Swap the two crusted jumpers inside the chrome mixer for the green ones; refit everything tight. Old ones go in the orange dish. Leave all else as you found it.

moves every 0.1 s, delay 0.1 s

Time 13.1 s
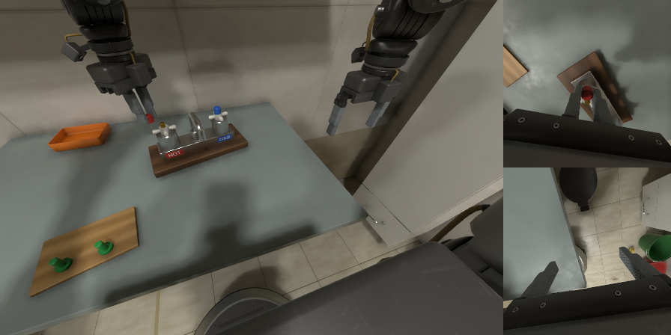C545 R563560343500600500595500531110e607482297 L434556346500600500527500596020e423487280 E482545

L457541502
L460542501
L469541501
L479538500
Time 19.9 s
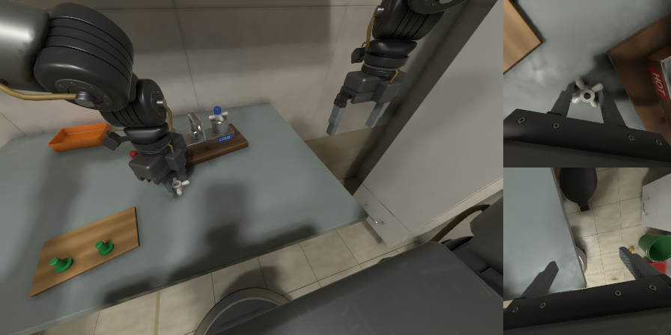C545 R563560343500600500595500531110e608482297 L454586316500600500526500596052e404496283 E482545

hold
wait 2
L499487502
L498474504
L496461512
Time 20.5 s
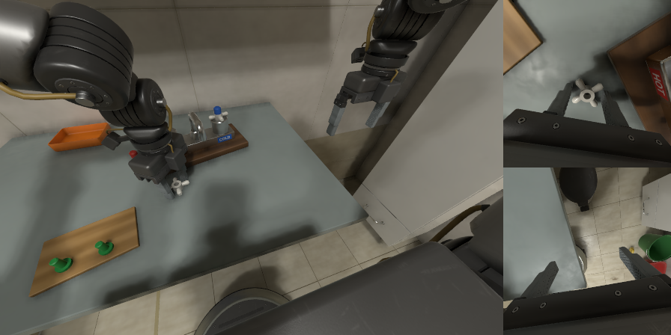C545 R563560343500600500595500531110e608482297 L454585317500600500526500596052e404496282 E482545

L493456521500500500516
L490454529
L489456532e526481490
L488461534e531484495
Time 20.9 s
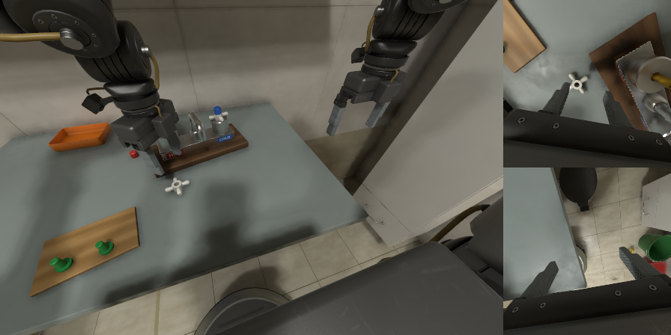C545 R563560343500600500595500531110e608482297 L451566326500600500526500597068e412486276 E482545

L488469534501500500500e533490501
L489483534
L489496532
L491507526
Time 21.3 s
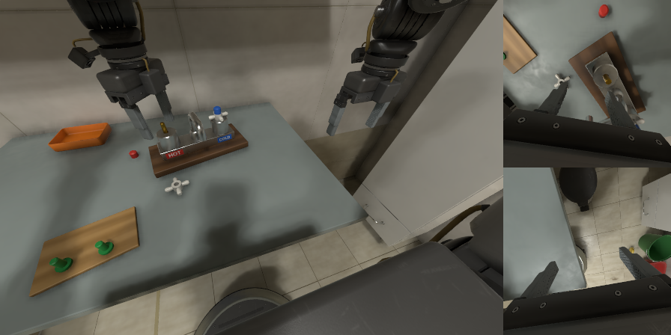C545 R563560343500600500595500531110e607482297 L446555338500600500526500597068e421484277 E482545

L493513517
L496510508
hold
L500500500
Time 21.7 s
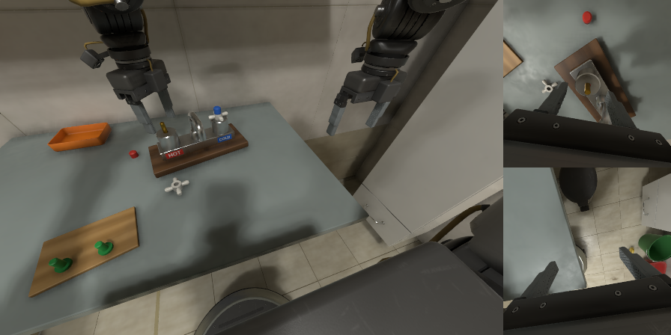C545 R563560343500600500595500531110e608482297 L444558346500600500526500597068e425488282 E482545

hold
hold
L500510500
L500519500
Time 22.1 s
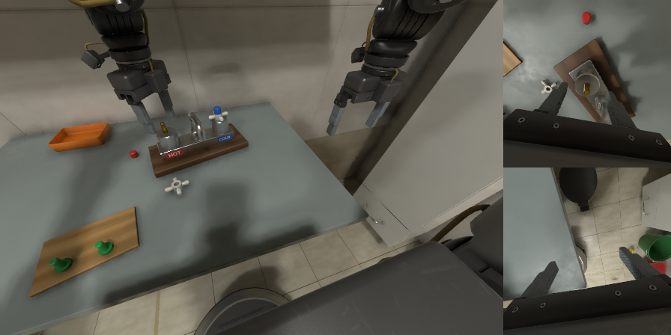C545 R563560343500600500595500531110e607482297 L444558346500600500526500597068e425488282 E482545

L500527500
L500527500
L500525499
L500518500
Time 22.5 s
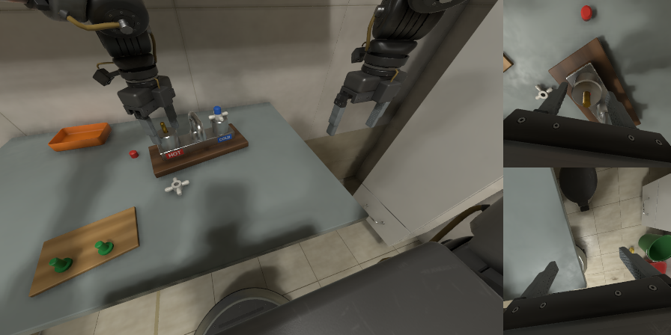C545 R563560343500600500595500531110e608482297 L444568346500600500526500597068e420492285 E482545

L500511500
L500505500
hold
hold
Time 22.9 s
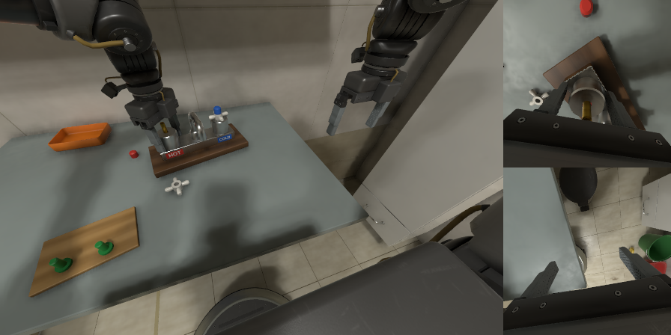C545 R563560343500600500595500531110e608482297 L444573346500600500526500597068e418494286 E482545

L500500500500500500470
hold
hold
hold
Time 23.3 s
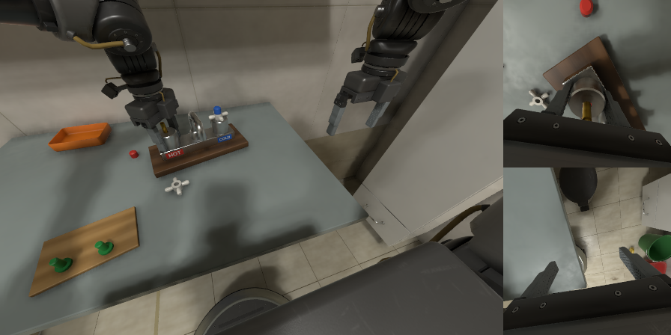C545 R563560343500600500595500531110e608482297 L444573346500600500526500597051e418494286 E482545

hold
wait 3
L500485499
L500469499
L500454499
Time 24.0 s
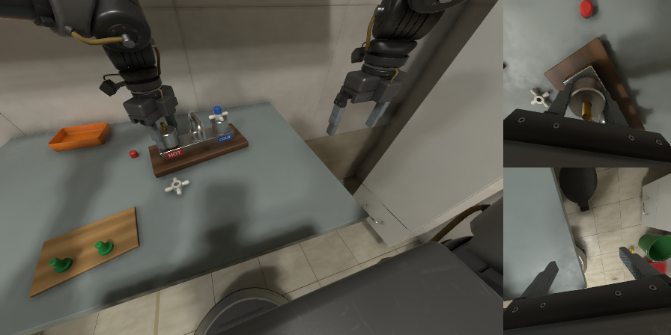C546 R563560343500600500595500531110e608482296 L444570346500600500526500596051e419494286 E482545

L499452499
L496466497
L491486494
L481499489
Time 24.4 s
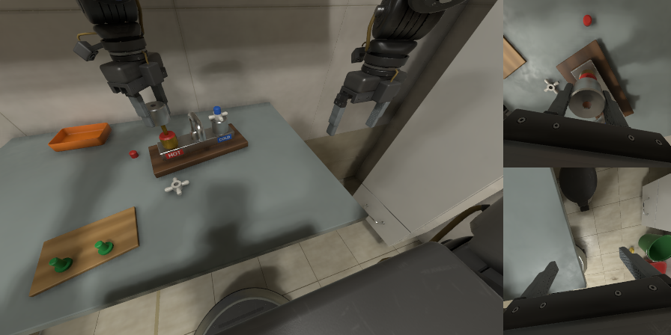C545 R563560343500600500595500531110e607482297 L442554345500600500526500597051e425486280 E482545

L474504484
L471516481
L471530481
L471542481
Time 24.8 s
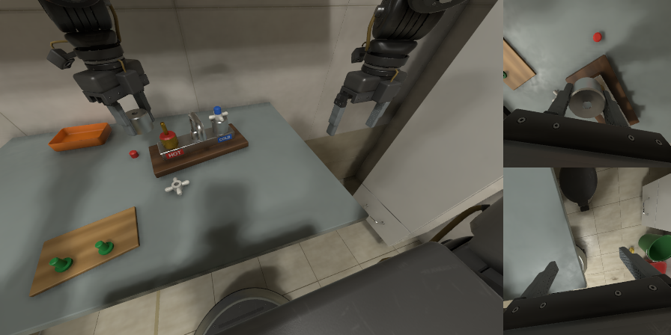C545 R563560343500600500595500531110e607482297 L433559339500600501526499597051e415485276 E482545

L471547481
L474548482
L478546485
L486534491
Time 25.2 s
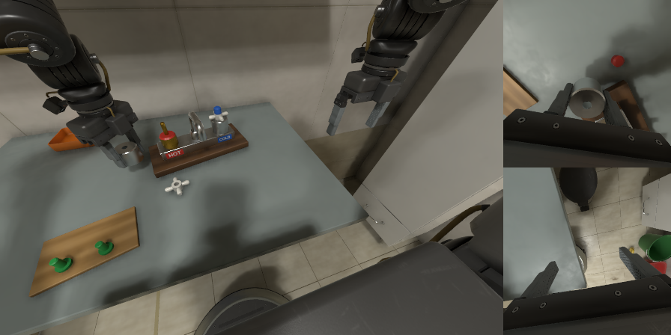C545 R563560343500600500595500531110e608482297 L422578331500600500526500597051e396492274 E482545

L493522495
L498511498
L500505499500500500517
L500501500
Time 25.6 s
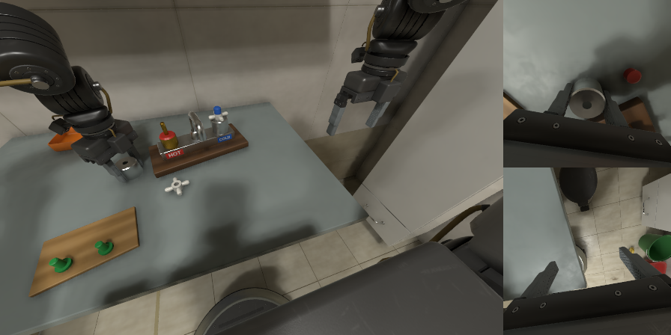C545 R563560343500600500595500531110e608482297 L419586329500600500526500597051e390498275 E482545

hold
hold
hold
hold
hold
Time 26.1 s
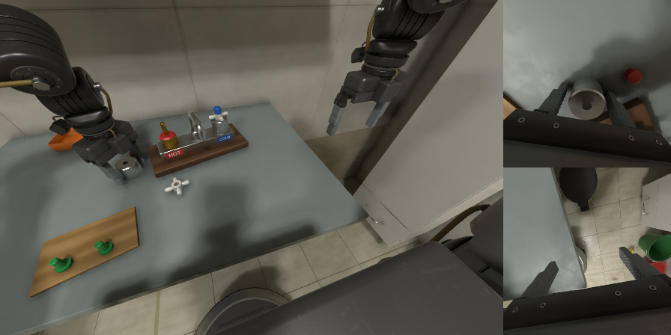C545 R563560343500600500595500531110e607482297 L419586329500600500526500596068e390498275 E482545

L500488500
L500475500
L502463501500501500500
L505458503500502500500
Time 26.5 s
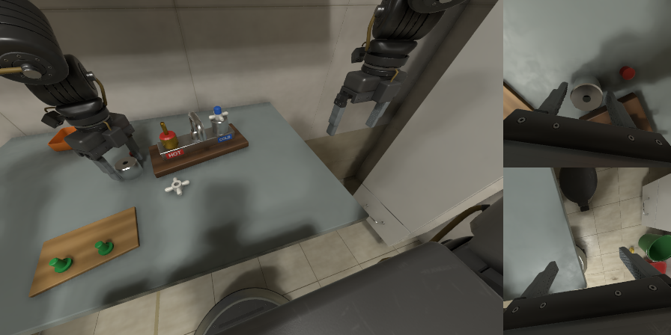C545 R563560343500600500595500531110e608482297 L419580329500600500526500597068e391496274 E482545

L514456509500506501500
L524456515500511501491
L533460521500515500500
L537467524500517500500
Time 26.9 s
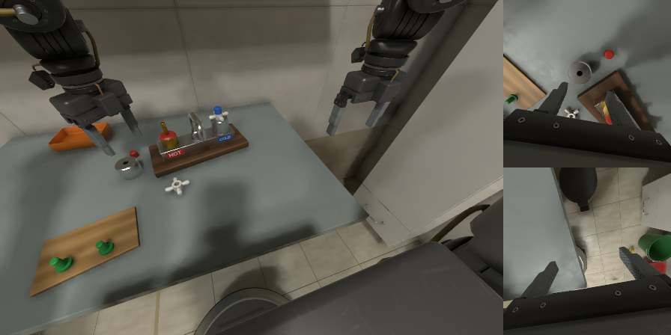C545 R563560343500600500595500531110e608482297 L425562334500600500537500593068e402487272 E482545

L537480525500518500500
L536491524500517500500
L528500519500513500500
L519503512500509500500
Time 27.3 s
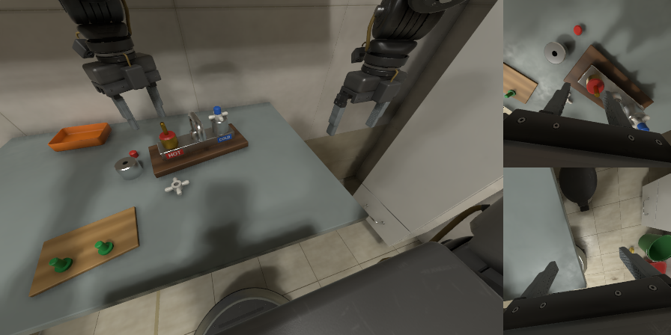C545 R563560343500600500595500531110e607482297 L440555343500600500558500582059e422484278 E482545

L509503506
hold
hold
L500500500500500500500
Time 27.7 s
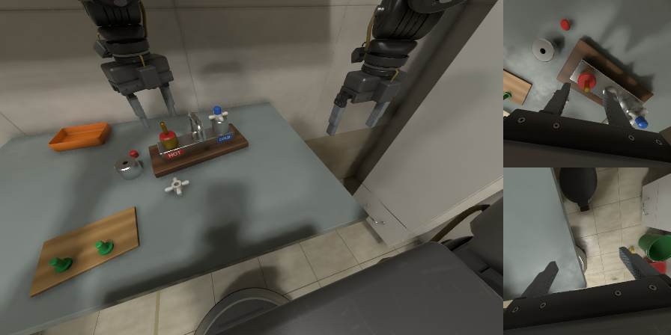C545 R563560343500600500595500531110e608482297 L444556346500600500562500578059e428486280 E482545

hold
hold
L499510500
L499520500
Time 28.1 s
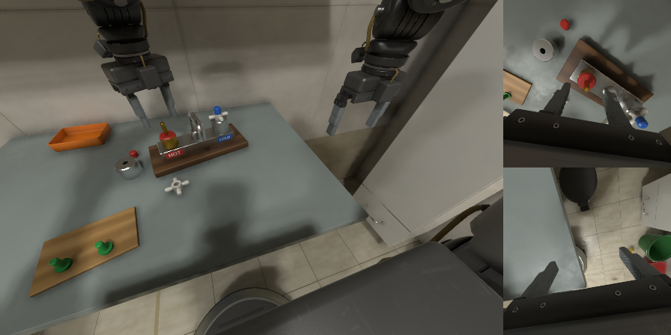C545 R563560343500600500595500531110e607482297 L444556346500600500562500578059e428486281 E482545

L499528500
L500529500
L500526499
L500519499
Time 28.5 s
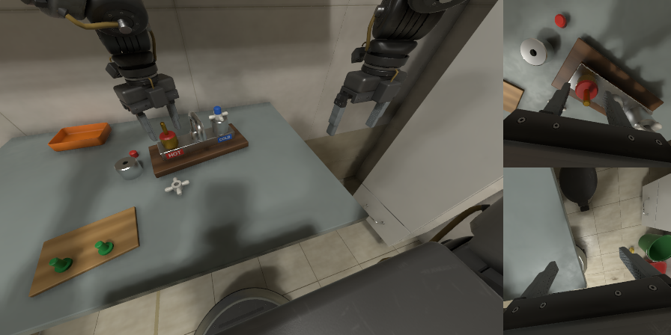C545 R563560343500600500595500531110e608482297 L444567346500600500562500578059e423489283 E482545

L500511500
L500505500
hold
hold
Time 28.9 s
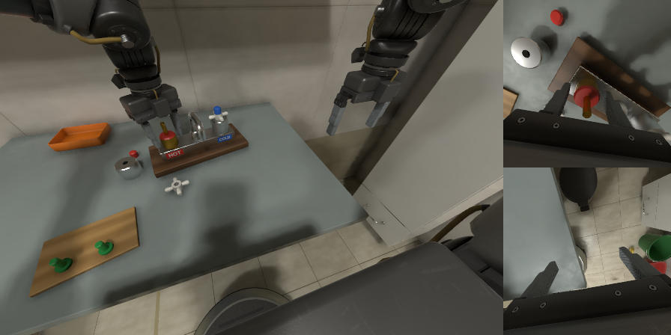C545 R563560343500600500595500531110e608482297 L444571346500600500562500578059e420492285 E482545

hold
L500500500500500500469
hold
hold
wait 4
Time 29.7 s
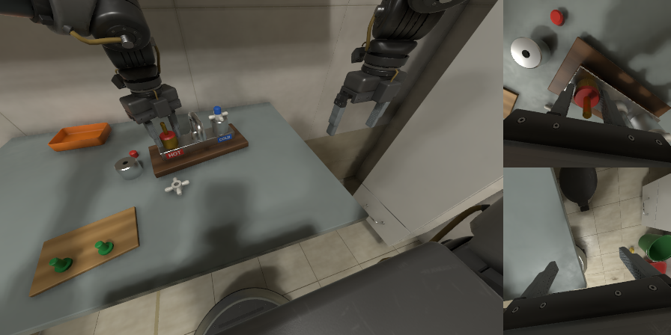C545 R563560343500600500595500531110e608482297 L444571346500600500562500578042e420492285 E482545

hold
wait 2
L500500500500477500500
L500500500500454500500
L500500500500441500500
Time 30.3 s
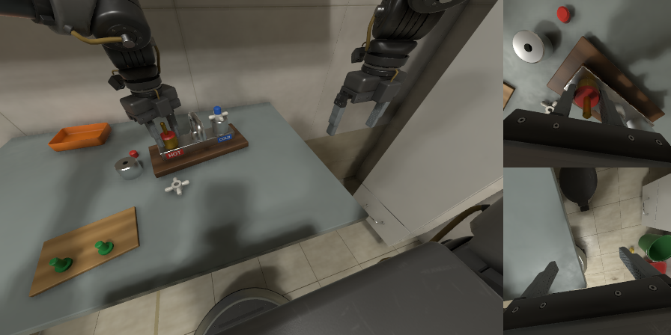C545 R563560343500600500595500531110e608482297 L444571346500600500546500589041e420492285 E482545

L500500500500440500500e496506504
L500500500500440500500e500501501
L500500500500440500500e501499499
L500500500500440500500e500501501
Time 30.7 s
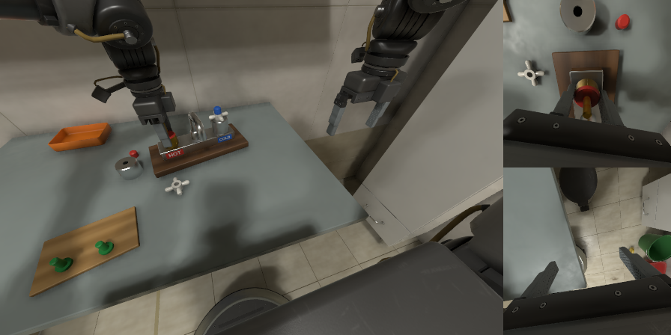C545 R563560343500600500595500531110e608482297 L443571346500600500464500593041e418495287 E482545

L500500500500441499500e499501502
L500500500500441499500e499500501
L500500501500441499500e501499500
L500500501500441499500e500500500
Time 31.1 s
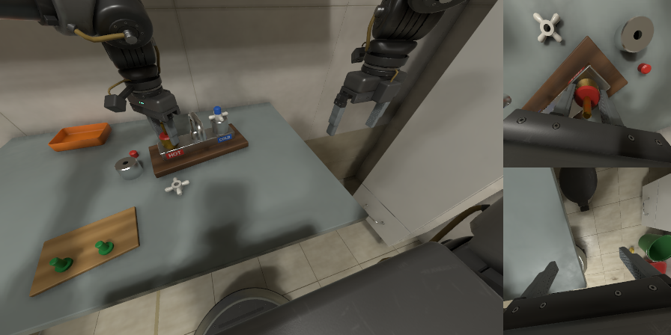C545 R563560343500600500595500531110e607482297 L444571346499600500404499528041e418495287 E482545

L500500501500440499500e500500500
L500500501500440499500e498501501
L500500501500440499500e498502501
L500500501500440499500e498501500
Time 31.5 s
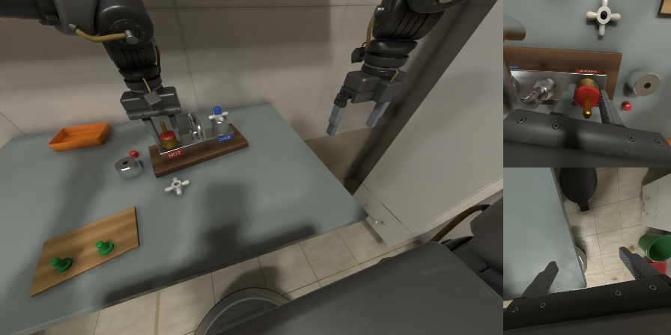C545 R563560343500600500595500531110e607482297 L444571346499600500410499456041e418495287 E482545

L499500501500441499500e498499499
L499500501500440499500e497500499
L499500501500440499500e497500499
L499500501500441499500e498500499
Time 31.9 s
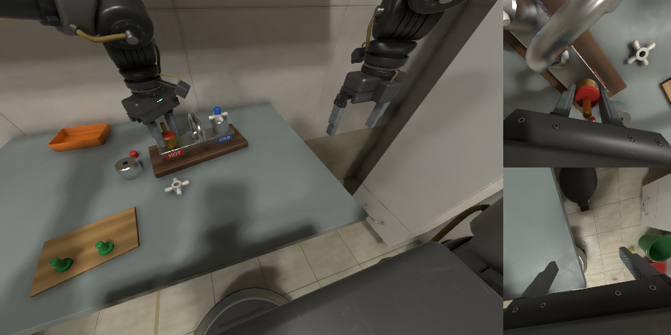C545 R563560343500600500595500531110e607482297 L444571346500600500473499404041e418495287 E482545

L499500500500441500500e497501500
L499500500500441500500e497502500
L499500500500440500500e498500499
L499500500500441500500e500499499
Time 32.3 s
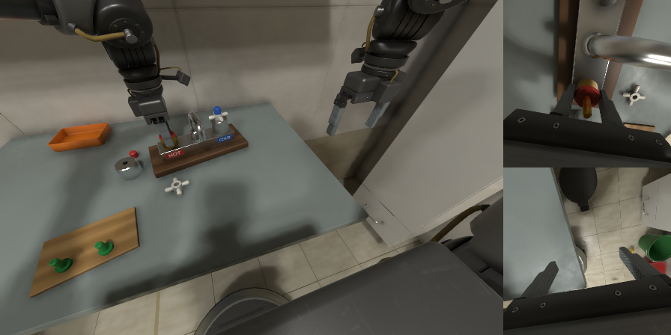C545 R563560343500600500595500531110e608482297 L444571346500600500553500415041e418495287 E482545

L499500500500441500500e500499499
L499500500500441500500e499500500
L499500500500444500500
L499500500500464500500
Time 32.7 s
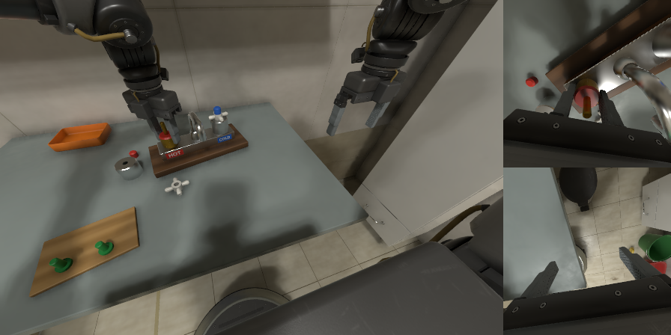C545 R563560343500600500595500531110e607482297 L444571346500600500598500481041e418495287 E482545

L500500499500488500511
L500500499500520500500e503495496
L500500499500545500500
L500499500500558500500
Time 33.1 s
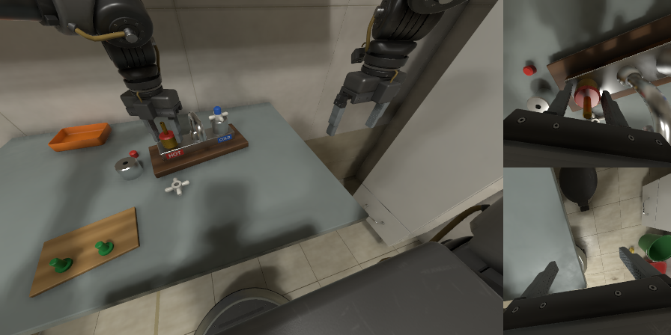C545 R563560343500600500595500531110e608482297 L444571346500600500599500484052e418496287 E482545

L500499500500560500500e508488492
L500500500500560500500
L500500500501559500500
L500500500501560500500
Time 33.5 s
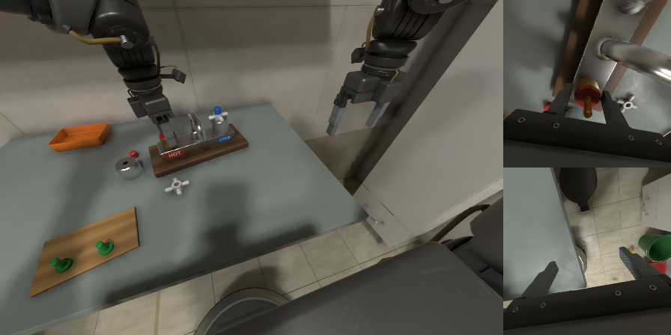C545 R563560343500600500595500531110e608482297 L444571346500600500554500416052e421491284 E482545

L500500500500559500500e502498498
L500500500500559500500e499502502
L500500500500559500500e497503502
L499500500501559500500
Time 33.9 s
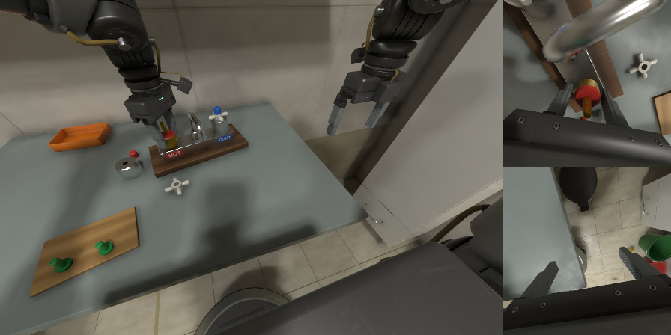C545 R563560343500600500595500531110e607482297 L444571346500600500474500403052e422490283 E482545

L500500499501559500500e501499499
L500499499500560500500e501500500
L500500500500559500500e500501501
L500500501500559500500e501500500
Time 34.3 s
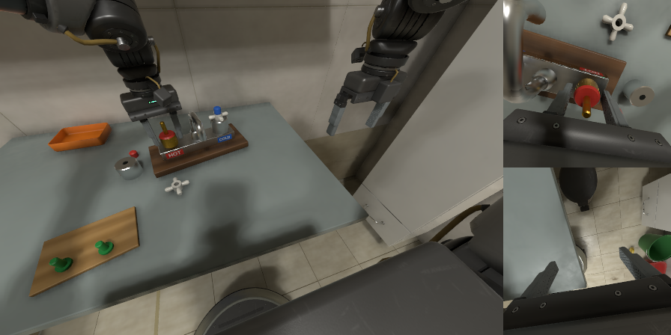C545 R563560343500600500595500531110e608482297 L444571346500600500411500454052e422490283 E482545

L500500500501560500500e500500500
L500500500501560500500e500500500
L500500500501560500500e499500500
L500500500500559500500e500500500
